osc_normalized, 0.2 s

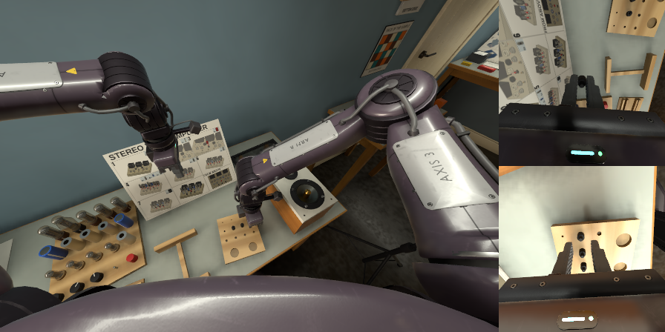R 358 -4 894, 0 0 -100, -95 -30 0, 28. L 432 218 1092, 0 0 -100, -95 -30 0, 13. Base. Head 0 52. Camera 131 2 1507, 61 0 -79, 0 -100 0

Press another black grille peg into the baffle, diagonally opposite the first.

[0.001, 0.000, -0.002, 0.000, 0.000, 0.000, 0.49, 0.003, 0.001, 0.000, 0.000, 0.000, 0.000, 1.00, 0.000, 0.000, 0.000, 0.000, 0.000]
